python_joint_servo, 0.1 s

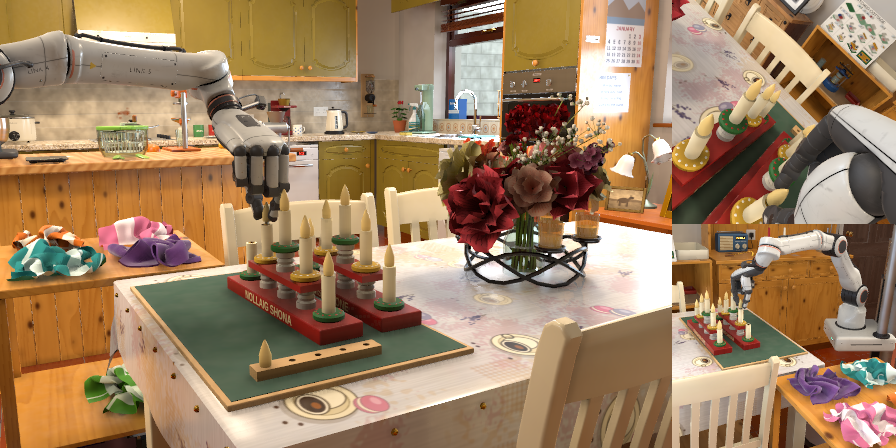R joints -39 34 60 -73 106 59, 665 308 953, 3 -3 -100, 62 -78 4, 8, tips 21 45 176, 23 86 178, 9 63 99, -14 58 88, -31 58 79. Torso joints 333. Camera 695 -863 1136, 8 98 -18, 100 -9 -1
arm.servo_j([-0.683, 0.590, 1.041, -1.270, 1.850, 1.035])
arm.gripper.move(0.008)
arm.move_thumb(0.021, 0.045, 0.176)
arm.move_index(0.023, 0.086, 0.178)
arm.move_middle(0.009, 0.063, 0.099)
arm.move_ring(-0.014, 0.058, 0.088)
arm.move_little(-0.031, 0.058, 0.079)
torso.move(0.333)

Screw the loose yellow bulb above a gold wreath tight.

arm.gripper.move(0.002)
arm.move_thumb(0.006, 0.051, 0.176)
arm.move_index(0.036, 0.081, 0.177)
arm.move_little(-0.031, 0.057, 0.080)
